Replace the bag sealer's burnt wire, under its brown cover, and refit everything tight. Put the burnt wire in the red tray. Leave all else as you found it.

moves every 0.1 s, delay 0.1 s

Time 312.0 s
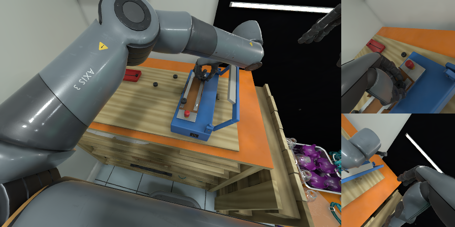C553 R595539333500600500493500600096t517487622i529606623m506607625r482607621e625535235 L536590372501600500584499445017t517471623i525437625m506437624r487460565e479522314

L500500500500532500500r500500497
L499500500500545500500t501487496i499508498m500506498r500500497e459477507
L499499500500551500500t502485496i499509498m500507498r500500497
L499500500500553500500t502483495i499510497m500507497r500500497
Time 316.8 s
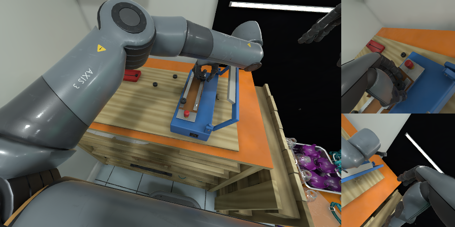C553 R595539333500600500493500600096t517487622i529606623m506607625r482607621e625535235 L535590372501600500584500445027t517475624i525432625m506432625r487460567e477525315

L499500500
hold
Lt500496500i500504500m500503500
Lt500494500i499506500m500505500
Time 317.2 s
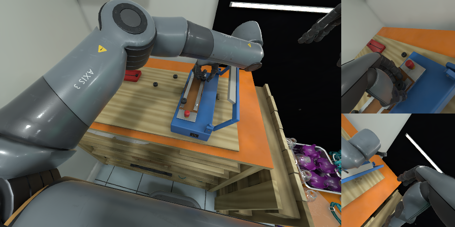C553 R595539333500600500493500600096t517487622i529606623m506607625r482607621e625535235 L536591372500600500584500445026t517475624i525432625m506432625r487460567e478525315

Lt500494500i499506500m500505500
Lt500495500i500502500m500505500
Lt500500499m500505500
Lt500497499i500503499m500501500
Lt501490497i499507498m500503498r500500499
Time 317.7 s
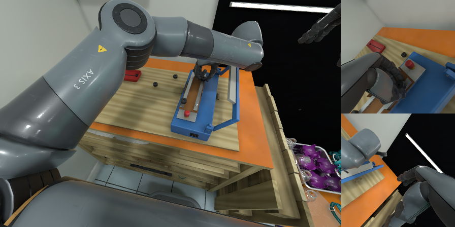C553 R595539333500600500493500600096t517487622i529606623m506607625r482607621e625535235 L536590372500600500584500445019t516472624i525435625m506438625r487460567e478525315

Lt502484496i499509497m500505497r500500497
L500500500500504500500t502483495i499509497m500506497
L500499500500520500500t502484496r500500497
L500499500500538500500i499509498r500500497
L499499500500548499500r500500497e454481509
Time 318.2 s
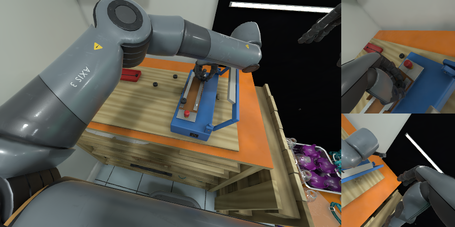C553 R595539333500600500493500600096t517487622i529606623m506607625r482607621e625535235 L535591372500600500576500434016t516470623i525437625m506438624r487460563e474524317

L499499500500552499500t502482495i499511497m500507497r500500497
L499500500500554500500t502480494m500508497r500500497e449491505
L499500500500554500500t502479493i499512496
L499500500499554499500r500499498e456501501
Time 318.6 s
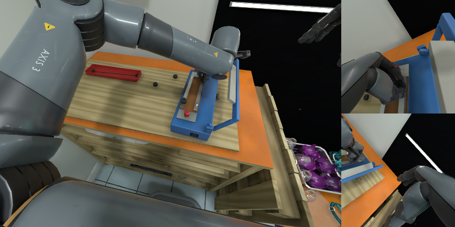C553 R595539333500600500493500600096t517487622i529606623m506607625r482607621e625535235 L536591372500600500498500400015t517469624i525437625m506438624r487460559e448517320

L499500500499553499500t502480493
L499500500500546499500e476503499
L500500500500540499500i499513496r500499499
L500499500500538500500
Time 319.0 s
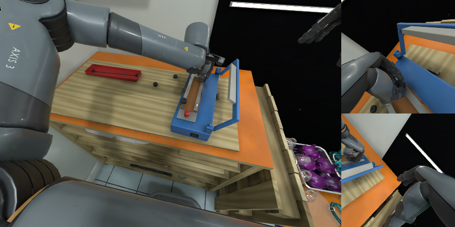C553 R595539333500600500493500600096t517487622i529606623m506607625r482607621e625535235 L535591371500600499437500423015t517469624i525436625m506438624r487459558e438518320

L500499500500536500500e493523506
L500499500500536500500e496539510
L500499500500538500500e504549511
L500499500500542500500e518552510
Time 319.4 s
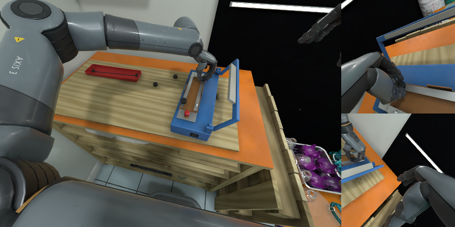C553 R595539333500600500493500600096t517487622i529606623m506607625r482607621e625535235 L535590372500600499403500475015t517469624i525437625m506438624r487458557e436534323

L500499501500546500500
L500499501500546500500
L500499500501544500500
L500499499501529500500
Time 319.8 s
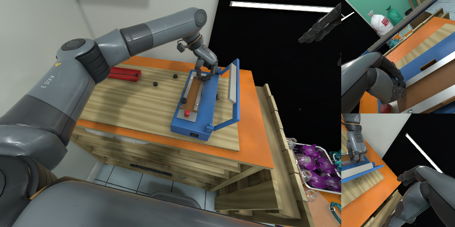C553 R595538333500600500493500600096t517487622i529606623m506607625r482607621e625535236 L535590372501600499409501541015t517469624i525437625m506438624r487458557e453545325

hold
hold
hold
Lt501484495i499510497m500507497
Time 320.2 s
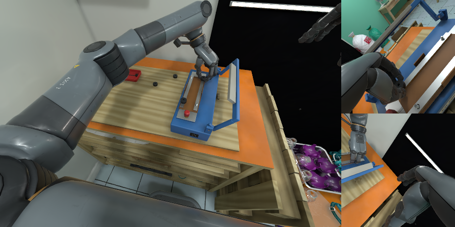C553 R595538333500600500493500600096t517487622i529606623m506607625r482607621e625535235 L535590372501600499417502556015t516469624i525437625m506438624r487458557e457545324

L500499500501499501500t501494499i500504499m500503499
L500499500501498501500t500501500i500499500m500499500
L500499500501495501500t500501500i500499500
L500499500500481501500t500501500i500498500m500498500
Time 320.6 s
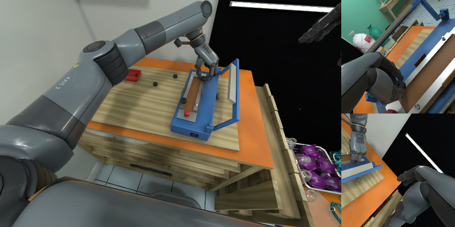C553 R595538333500600500493500600096t517487622i529606623m506607625r482607621e625535236 L535590372501600500416501554018t516471624i525436625m506438625r487458557e457544324

L500499500500466501500t500501500i500498500m500497500
L499499499500458500500t500504500i501495500m500495500r500500501
L499500499500454499500t501504499r500501505e457485497
L500500499501454499500t501502499i500498499m500497500r500502506
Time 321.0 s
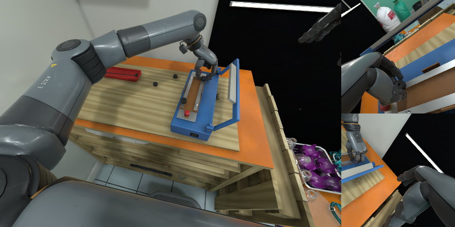C553 R595538333500600500493500600096t517487622i529606623m506607625r482607621e625535236 L535590372500600499400500496027t516475624i525431625m506433624r487458558e438542324

L501500499501457500500r500502506
L502500499500458500500t500499500r500501505e490490497
L501500500500457499500
L500500500500455499500
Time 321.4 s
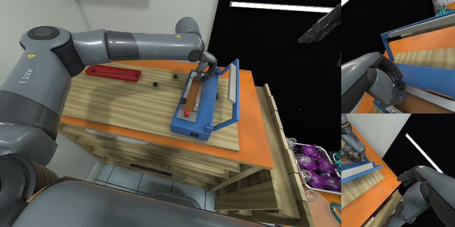C553 R595538333500600500493500600096t517487622i529606623m506607625r482607621e625535236 L535590372500600499418499443027t517475623i526431624m506432625r487460565e432537323

L501500500500452500500
L501500501500448500500r500500501
L501500501500446500500e538496503
L501500501500446501500
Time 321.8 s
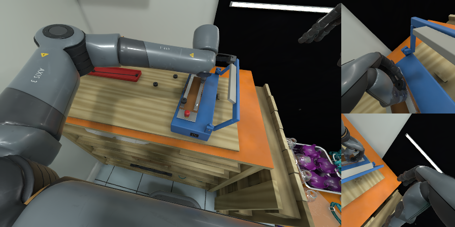C553 R595539333500600500493500600096t517487622i529606623m506607625r482607621e625535236 L535591372501600499489499401027t517475623i526431624m506432625r487460567e443536324

L501499501500445501500
L500500500500445501500e555504494
L500500500500448501500
L500500499500452501500e552496485
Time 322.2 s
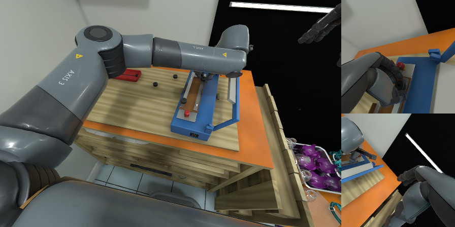C553 R595538333500600500493500600096t517487622i529606623m506607625r482607621e625535236 L536590373501600500564499423027t517475623i526431624m506432625r487460567e465537322

L500500498500467501500
Le517496494
L499500500499498500500
hold
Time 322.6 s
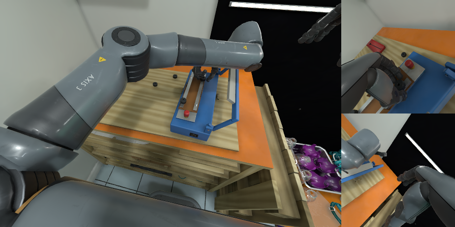C553 R595539333500600500493500600096t517487622i529606623m506607625r482607621e625535235 L535591373501600500584500445027t517475623i526431624m506432625r487460567e474536319

hold
L501500499m500501500
Lt500496500i500504500m500505500
hold
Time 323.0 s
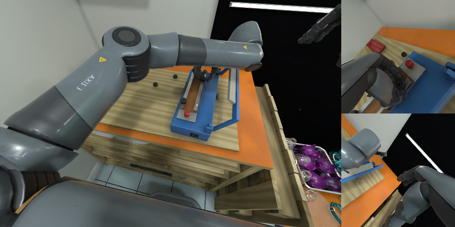C553 R595539333500600500493500600096t517487622i529606623m506607625r482607621e625535235 L536591372501600500584499445027t517475623i525431624m506432625r487460567e474536319

Lt500496500i500504500m500505500
Lt500497500i500504500m500505500
Lt500501500i500499500m500505500
Lt500499500i500501500m500501500
L500500500t501491498i500504499m500503498r500499498
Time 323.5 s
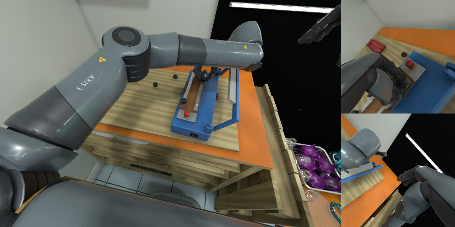C553 R595539333500600500493500600096t517487622i529606623m506607625r482607621e625535235 L536591372501600500584499445019t517472624i525435625m506438625r487460567e475536319

Lt501486496i499507498m500505497r500500497
L500500500500513500500t501491498i500504499m500504498r500500497
L500500500500532500500t501490498i500504499m500504498r500500497
L499499500500545500500t501489497i500506498m500506497r500500497e454487511
L499499500500551499500t501487496i499507498m500507497r500500497
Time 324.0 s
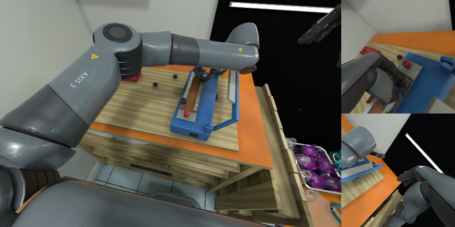C553 R595539333500600500493500600096t517487622i529606623m506607625r482607621e625535235 L535591372500600499569499428017t517470623i525436624m506438625r487460563e467534321

L500500500500553499500t501485495i499508498m500507497r500500497e450493506
L500499500500555500500t501483495m500508497r500500497
L500499500500554500500i499508498e454500499
L500500500500553499500t502483494i499509497r500499498
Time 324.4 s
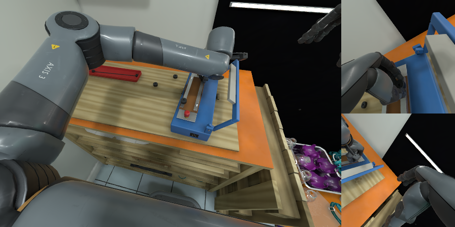C553 R595539333500600500493500600096t517487622i529606623m506607625r482607621e625535235 L536591372500600499486499401015t517469623i525436625m506438624r487460559e442531324

L500500500500551499500
L500499500500547499500e482497497
L500499500500544500500r500499499
L500499500500541500500
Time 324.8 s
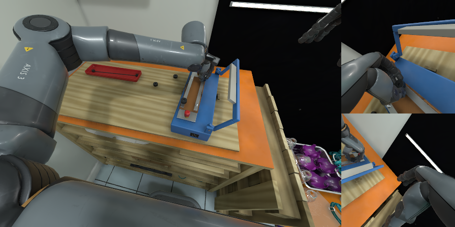C553 R595539333500600500493500600096t517487622i529606623m506607625r482607621e625535235 L535591372500600500422500437015t518469623i525436624m506438624r487459558e433531322

L500499500500540500500e506519504
L501499500500543500500e513537505
L500499500500546500500e526540506
L499499500500548500500
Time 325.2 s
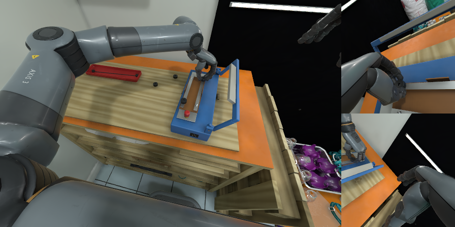C553 R595539333500600500493500600096t517487622i529606623m506607625r482607621e625535235 L535591372500600500400500495015t518469623i525436624m506439624r487458557e439544324

L500499500500548501500t500484495r500499500
L500499499500539501500
L500499499500521500500
L500499499500507501500
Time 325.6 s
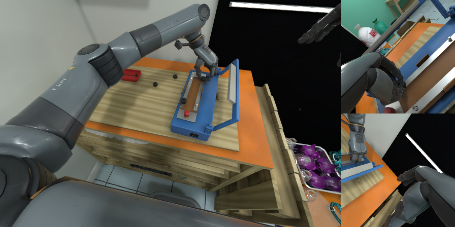C553 R595539333500600500493500600096t517487622i529606623m506607625r482607621e625535235 L535590372501600500416501554015t518469623i525436624m506439624r486457557e457546324

hold
hold
Lt500490497i500505499m500505498
L499498499500499500500t500498500i500501500m500501500
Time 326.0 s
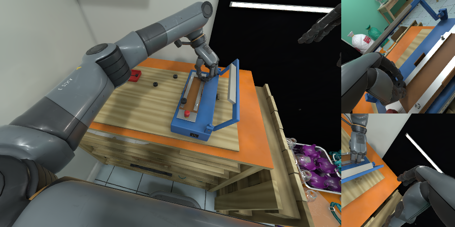C553 R595539333500600500493500600096t517487622i529606623m506607625r482607621e625535235 L535590372500600500417500556015t517469623i525436624m506439624r486457557e458546324

L499498499500498500500t500501500i500499500m500499500
L499499499500495500500t500501500i500499500m500499500
L500499500500481500500t500501500i500498500m500498500
L500499500500466500500t500502500i500497500m500497500e457500503
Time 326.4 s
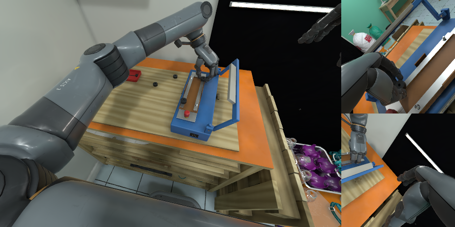C553 R595539333500600500493500600096t517487622i529606623m506607625r482607621e625535235 L535590372500600500415500552019t517472623i525435624m506438625r486457557e456546324

L499500499500458500500t500502500
L499501498500454500500t501502499i500500499
L500500499500454500500t500501500i500500499m500497500r500501503
L501499499500456499500i500500501
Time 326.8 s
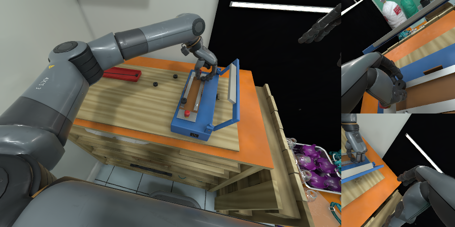C553 R595538333500600500493500600096t517487622i529606623m506607625r482607621e625535235 L535590372499600499400499495024t517474623i525433624m506435625r486457557e438544324

L501500499500456499500i500499500
L501501500500455500500m500499500r500501503
L501501500500452500500i500499500r500501504
L501500500500449500500r500501505
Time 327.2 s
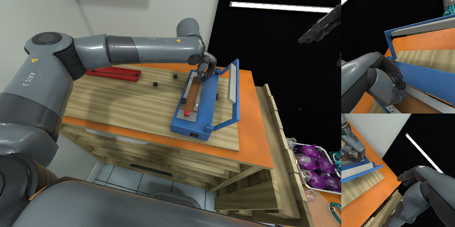C553 R595538333500600500493500600096t517487622i529606623m506607625r482607621e625535236 L535590372500600499424499434026t517475623i525432624m506432625r487458560e432539323

L501500500500447500500r500501504
L501499501501446500500r500501503
L501499501501445501500e549500501
Re500500500 L500500501500445501500r500500501
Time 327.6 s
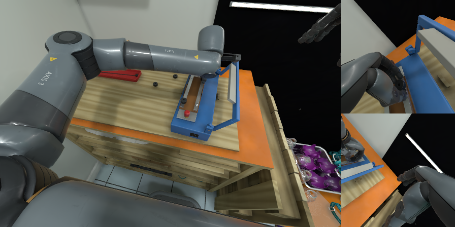C553 R595539333500600500493500600096t517487622i529606623m506607625r482607621e625535235 L536590372502600500503500400027t517475624i526431625m506432625r487460566e449540325

L500500500500445501500e554504493
Re500502501 L500502499499449501500e553496488
L500500499499455501500e549485484
L500499499500471501500
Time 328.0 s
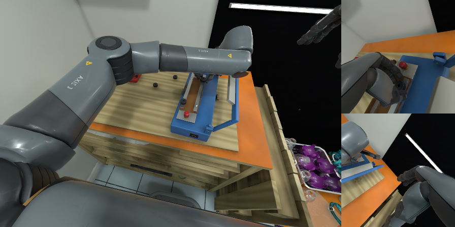C553 R595539333500600500493500600096t517487622i529606623m506607625r482607621e625536236 L536591373501600500573499432027t517475624i526431625m506432625r487460567e471538320

hold
hold
hold
hold
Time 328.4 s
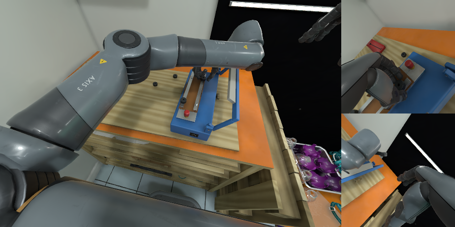C553 R595538333500600500493500600096t517487622i529606623m506607625r482607621e625535236 L536590372501600500584500445027t517475624i526431625m506432625r487460567e474537319

hold
Lt500495500i500505500m500506500
hold
Li500505500m500506500
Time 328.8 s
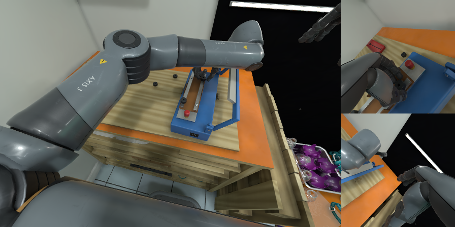C553 R595538333500600500493500600096t517487622i529606623m506607625r482607621e625535236 L536590372500600500584500445025t517474624i525432625m506433625r487460567e474537319

Lt500501500i500505500m500501499
Lt500498500i500501500m500502499
Lt501489497i500504498m500505497r500500498
L500500499t501485496i500505498m500508497r500500497
Li500506498
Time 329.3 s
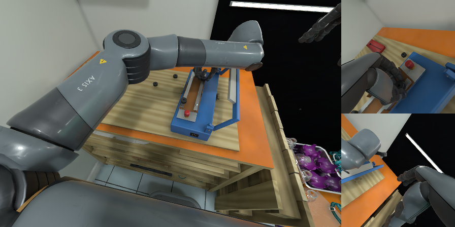C553 R595538333500600500493500600096t517487622i529606623m506607625r482607621e625535236 L536590372500600500584500445017t517470623i525437624m506437624r487460565e474537319

L500499500500508500500r500500497e493489502
L500499500500526500500r500500497e476480507
L499499500500542500500t501486496i499507498r500500497
L499500500499550499500t501485495m500509497r500500497
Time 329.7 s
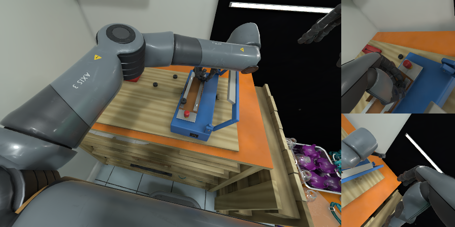C553 R595539333500600500493500600096t517487622i529606623m506607625r482607621e625535235 L536591372500600500567500425016t517470623i525437624m506437624r487460562e464532322

L499500500499553499500t502483495i499508498
L499499500500554500500t502481494m500509497r500499497
L499500500500554500500m500509496e453499500
L499500500500554499500t501482494i499509497
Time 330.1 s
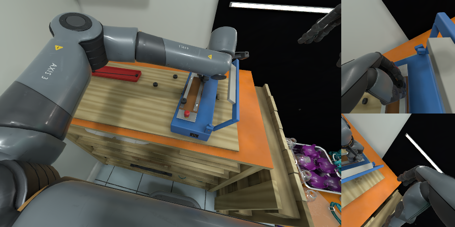C553 R595539333500600500493500600096t517487622i529606623m506607625r482607621e625535235 L536591372500600499493499400015t518469623i525437624m506438625r487459558e443531324

L499500500500553499500r500499499
L499499500500548499500
L499499500500545499500
L500499500500542500500
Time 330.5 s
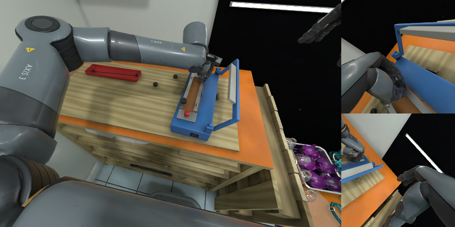C553 R595539333500600500493500600096t517487622i529606623m506607625r482607621e625535235 L535591372500600500426500433015t518469623i525437624m506438625r487458557e432533323

L500499500500541500500
L500499500499541500500e512523504
L500499501500545500500e524538506
L499499501500548500500
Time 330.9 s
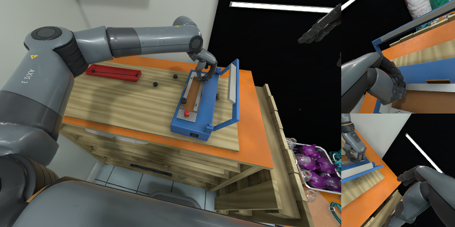C553 R595538333500600500493500600096t517487622i529606623m506607625r482607621e625536236 L535590372500600500400500490015t518469623i525437624m506438625r487458557e438544324

L499499501500547500500
L500499501500543500500
L500499500500527500500
hold
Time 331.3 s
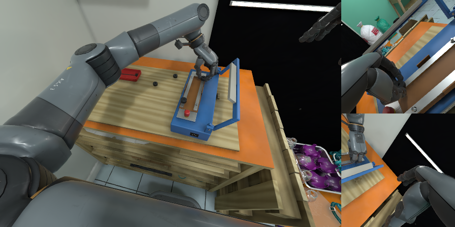C553 R595538333500600500493500600096t517487622i529606623m506607625r482607621e625535236 L535590372501600499415501553015t518469623i525437624m506438624r487458557e457546324

Lt499482494r500499499
L500499500501500501500
hold
L500499500t500487496i500507498m500507497
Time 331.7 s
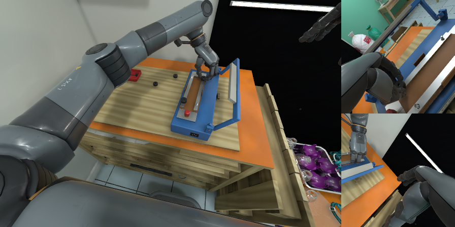C553 R595538333500600500493500600096t517487622i529606623m506607625r482607621e625535236 L535590372501600499417501556015t517469623i525437624m506438624r486457556e458546324

L500499500500499500500t500495499i500502499m500502499
Lt500501500i500499500m500499500
L500499500500498500500t500501500i500499500m500499500
L500499500500495500500t500502500i500498500m500498500
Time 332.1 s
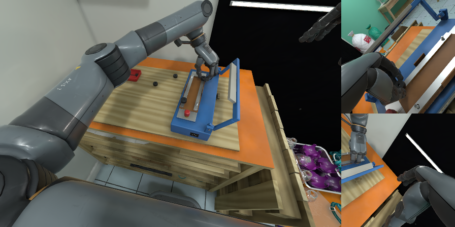C553 R595538333500600500493500600096t517487622i529606623m506607625r482607621e625535236 L535590372501600500417501555017t517470623i525436624m506437625r486457556e458546324

L500499500501481500500t500502500i500498500m500498500
L500500500500466500500t500503500i500496500m500497500
L498500499500458500500i500498500
L499500499500454500500e457489497
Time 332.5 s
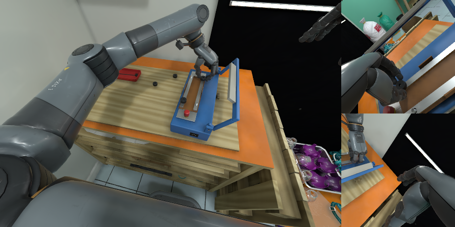C553 R595538333500600500493500600096t517487622i529606623m506607625r482607621e625535236 L535589372500600500404500530023t517473624i525433624m506434625r486457556e446547325

L501500499500454499500m500498500r500502504
L501500499500456499500r500503506
L501501499500456500500i500499500r500502508e489496498
L501501499500455500500
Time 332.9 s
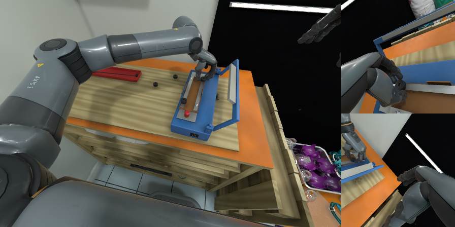C553 R595539333500600500493500600096t517487622i529606623m506607625r482607621e625535236 L535590372500600500407500463026t517475623i525432624m506432625r487459559e432542324

L501501500500454500500r500500504
L501500500500450500500
L501500500500447500500r500500502e529499504
L501499501501445500500
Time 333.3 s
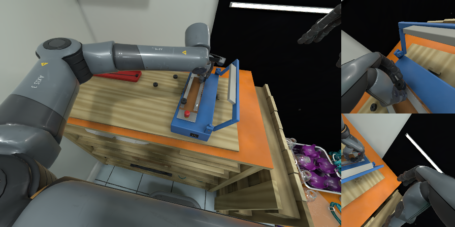C553 R595539333500600500493500600096t517487622i529606623m506607625r482607621e625535235 L535591372500600499454499411027t517475623i525431624m506432625r487460566e436543324

L500500501500446501500e546499501
Re500503502 L500500501500445501500
L500500501500445501500e554501493
L501501499499448501500e554491488
